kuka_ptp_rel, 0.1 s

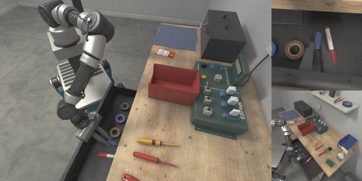R joints 154 -81 126 97 119 67 -122, 624 -21 65, 43 34 -84, 62 -79 0, 17. Torso joints 278. Camera 899 1 780, -54 29 -79, 49 87 -2

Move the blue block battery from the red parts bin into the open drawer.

PTP_REL {A1 0.17, A2 -1.07, A3 0.60, A4 -1.30, A5 0.71, A6 -0.68, A7 0.25}
GRIP(1.1)
